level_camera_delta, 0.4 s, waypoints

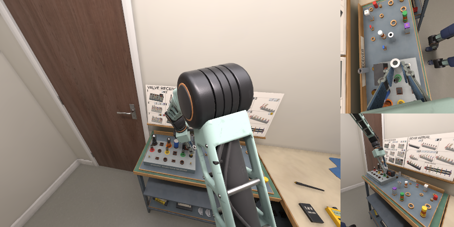R 128 554 462, 40 92 6, -7 9 -99, 26. Base. Camera 714, 0 55 84, 100 0 0

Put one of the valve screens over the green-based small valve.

R458481524491486457475 B500500500
